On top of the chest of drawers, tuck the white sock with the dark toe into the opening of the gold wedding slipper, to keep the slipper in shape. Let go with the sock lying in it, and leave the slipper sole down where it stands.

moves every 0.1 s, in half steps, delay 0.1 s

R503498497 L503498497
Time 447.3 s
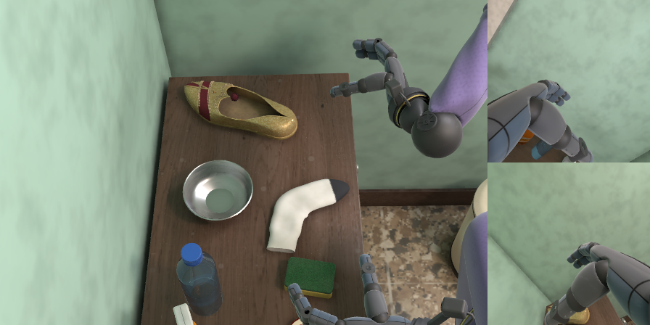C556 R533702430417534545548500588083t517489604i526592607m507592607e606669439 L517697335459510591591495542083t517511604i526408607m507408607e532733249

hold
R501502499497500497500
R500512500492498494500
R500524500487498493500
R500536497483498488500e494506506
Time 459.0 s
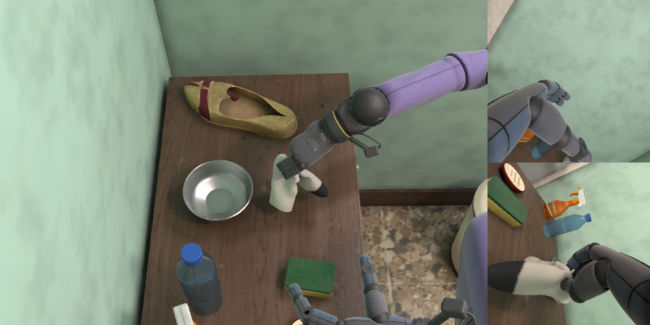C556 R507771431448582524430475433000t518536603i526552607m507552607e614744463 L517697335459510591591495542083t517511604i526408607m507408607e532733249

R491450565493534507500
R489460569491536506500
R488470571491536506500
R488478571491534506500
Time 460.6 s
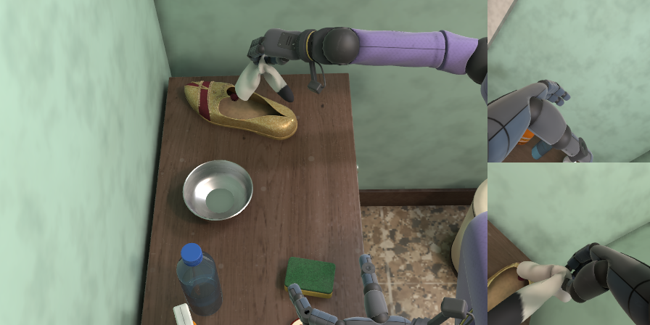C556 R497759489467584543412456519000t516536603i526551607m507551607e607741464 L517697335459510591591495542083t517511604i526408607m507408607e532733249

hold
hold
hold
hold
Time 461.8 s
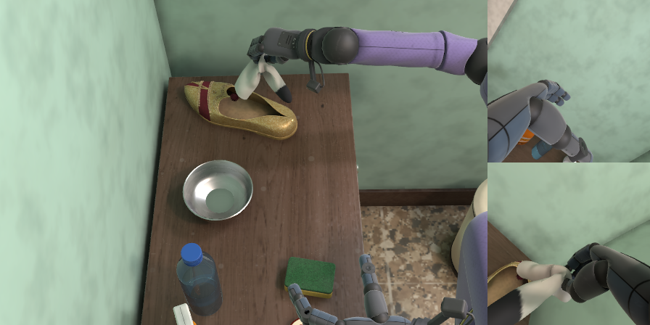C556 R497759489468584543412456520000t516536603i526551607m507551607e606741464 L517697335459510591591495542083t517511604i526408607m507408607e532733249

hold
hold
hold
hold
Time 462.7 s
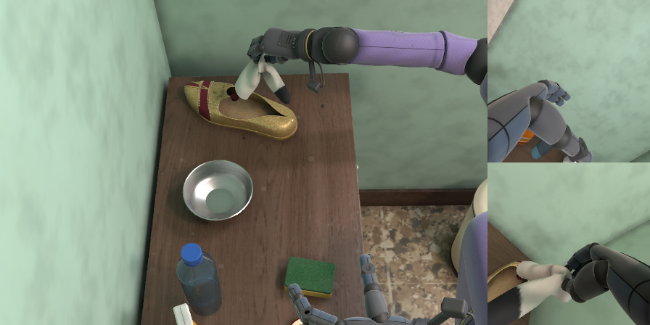C556 R497759489468584543412456520000t516536603i526551607m507551607e606741464 L517697335459510591591495542083t517511604i526408607m507408607e532733249

R510508499e507494502
R517516500500498500500e511504500
R523526503e517520497
R528534506500496500500e523532495
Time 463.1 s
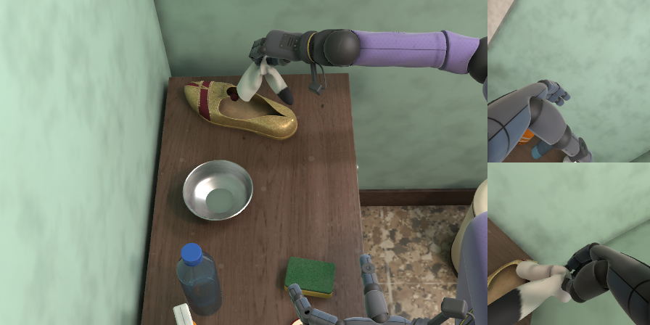C556 R498762490467584543412456520000t516536603i526551607m507551607e608741464 L517697335459510591591495542083t517511604i526408607m507408607e532733249

R530538508e521536493
R524538507501498499500
R514536506
R503532506
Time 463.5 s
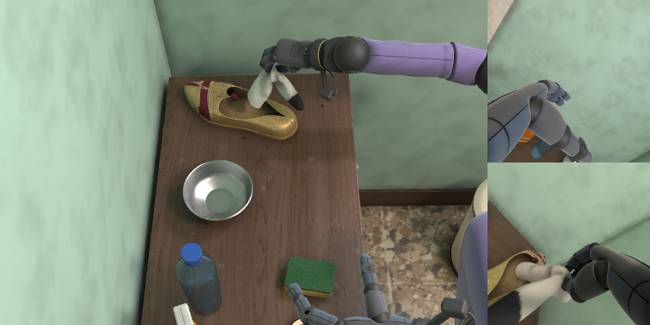C556 R503771492467584542412457518000t516536603i526551607m507551607e613749462 L517697335459510591591495542083t517511604i526408607m507408607e532733249

R493528507
R483524508
R476518510
R472512511
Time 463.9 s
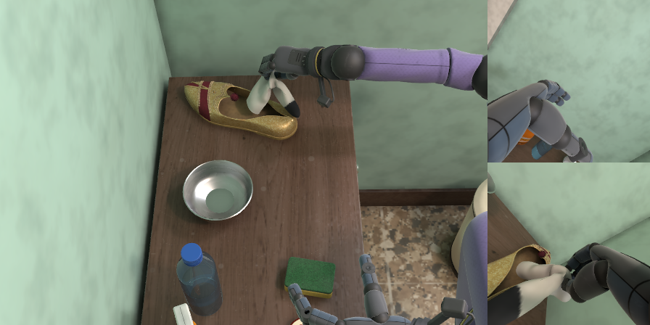C556 R501778493467584542411457517000t516536603i526551607m507551607e611750462 L517697335459510591591495542083t517511604i526408607m507408607e532733249

R467508512
R464504512
R464502512
R464502512
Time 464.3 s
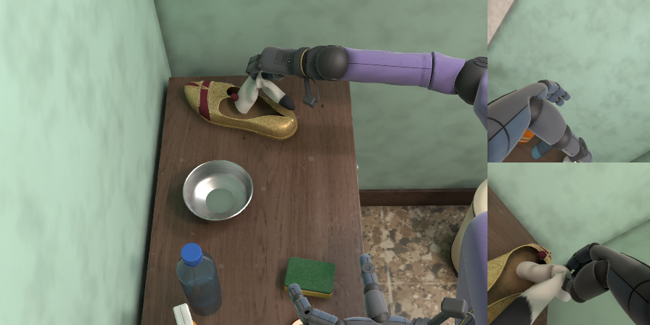C556 R493781496467584543411457517000t516536603i526551607m507551607e602753460 L517697335459510590591495542083t517511604i526408607m507408607e532733249

R466502511
R470502507500500503500
R476500507
R483498505
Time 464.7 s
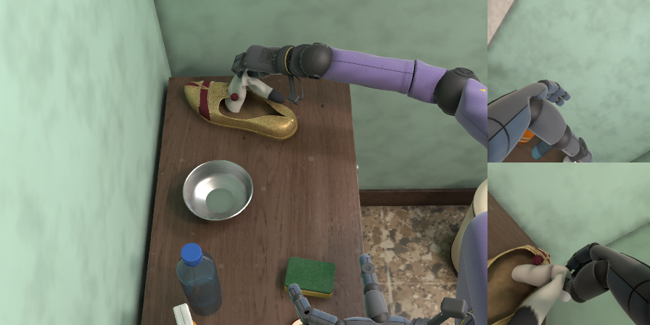C556 R485782499467584542412457517000t516536603i526551607m507551607e593756457 L517697335459510590591495542083t517511604i526408607m507408607e532733249

R490498501
hold
R501496499
hold
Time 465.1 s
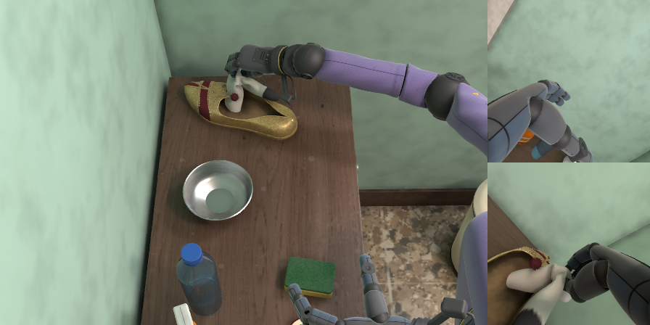C556 R482783500466584542412456517000t516536603i526551607m507551607e589757456 L517697335459510590591495542083t517511604i526408607m507408607e532733249

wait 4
R501496499
hold
hold
hold
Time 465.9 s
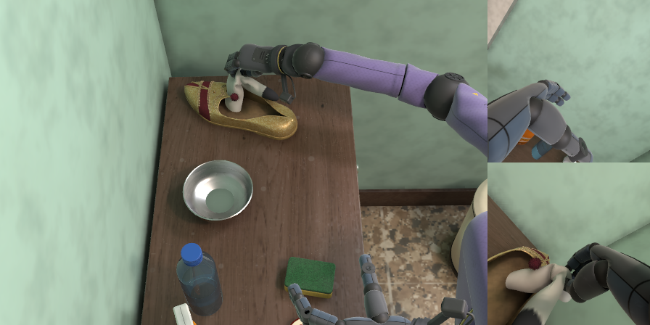C556 R482783500466584542412456517000t516536603i526551607m507551607e589757456 L517697335459510591591495542083t517511604i526408607m507408607e532733249

R504492496
R506488494
R507482493
R509478492
R510474487
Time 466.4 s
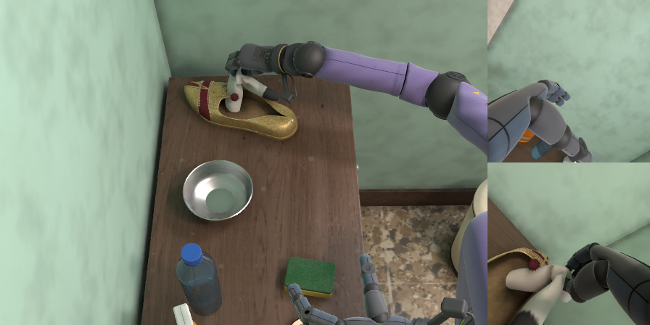C556 R483781500466584543412456517000t516536603i526551607m507551607e590756456 L517697335459510591591495542083t517511604i526408607m507408607e532733249

R510474485
R509476486
R507482487
R506486489
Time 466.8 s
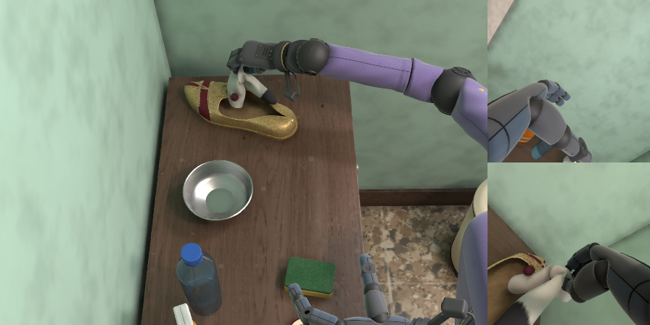C556 R484776497466584543412456517000t516536603i526551607m507551607e592755457 L517697335459510591591495542083t517511604i526408607m507408607e532733249

R504490493
R503494494
hold
R503496497
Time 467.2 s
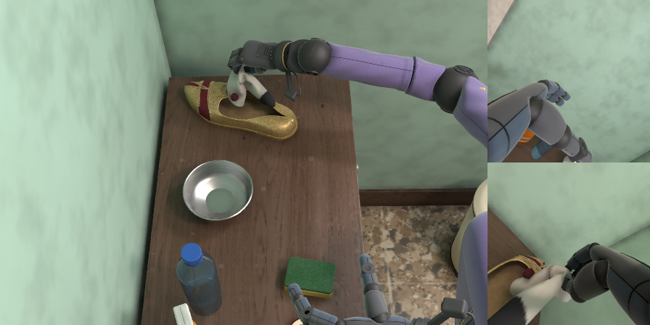C556 R484775496466584543412456517000t516536603i526551607m507551607e593754458 L517697335459510591591495542083t517511604i526408607m507408607e532733249

hold
hold
hold
R500498497499502501500
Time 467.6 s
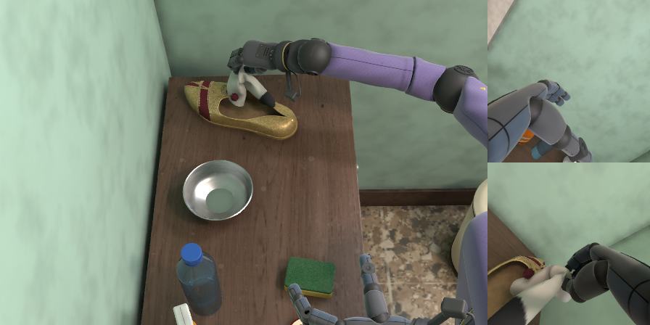C556 R484775496466584542412456517000t516536603i526551607m507551607e593754458 L517697335459510591591495542083t517511604i526408607m507408607e532733249

R496498499499504504500
R492500500498508510500
R487502501498510513500
R487508501498510513500
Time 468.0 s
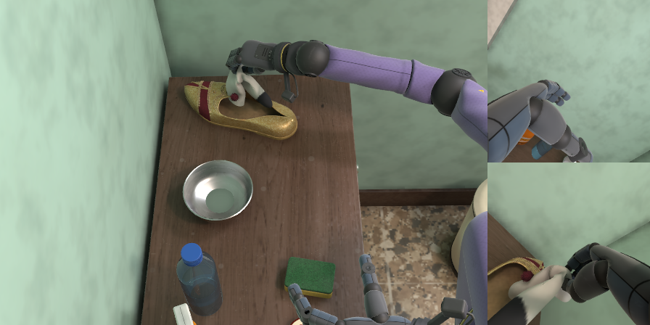C556 R483775496464583543414453520000t516536603i526551607m507551607e592756457 L517697335459510591591495542083t517511604i526408607m507408607e532733249

R489510500497510511500
R493514498498508507500
R496514499500504506500
R500516500
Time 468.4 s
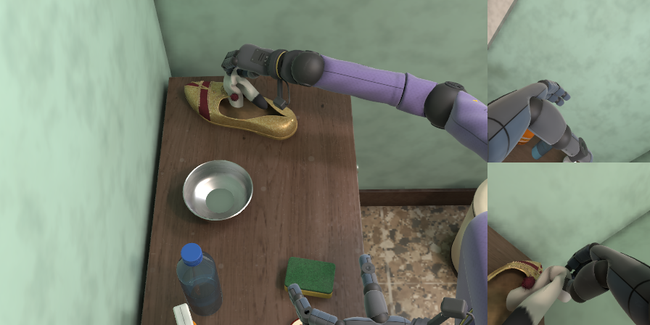C556 R480778497461581544419447527000t515536603i526551607m507551607e589762453 L517697335459510590591495542083t517511604i526408607m507408607e532733249

R501514499
R501508499
R501504499
R503500497
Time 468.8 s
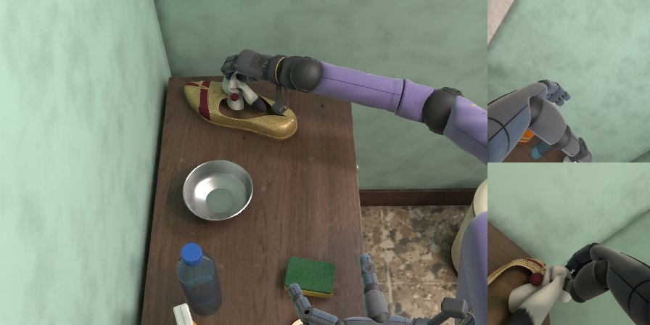C556 R479782497460581544420446527000t515536603i526551607m507551607e588764452 L517697335459510591591495542083t517511604i526408607m507408607e532733249

hold
hold
hold
R506496494500500497500
R509498492499500496500
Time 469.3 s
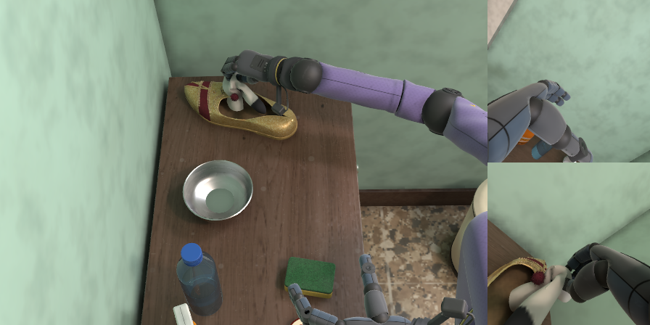C556 R479782497460581544420446527000t515536603i526551607m507551607e588764452 L517697335459510591591495542083t517511604i526408607m507408607e532733249

R516498488499502493500
R521498482499502490500
R526498478496502487500
R527500474496502484500
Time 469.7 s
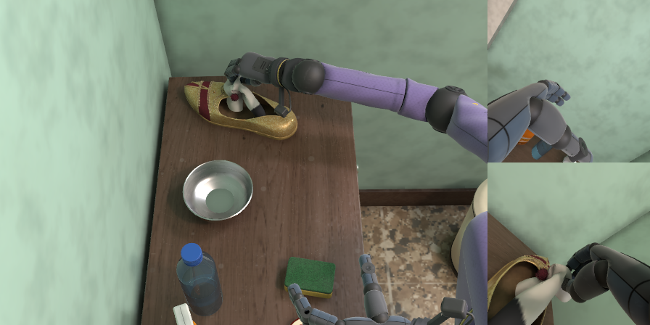C556 R482783494465583544418451528000t515536603i526551607m507551607e591764453 L517697335459510591591495542083t517511604i526408607m507408607e532733249

R527500474497504486500
R524504473496504487500
R522506476497502489500
R516510479499500490500
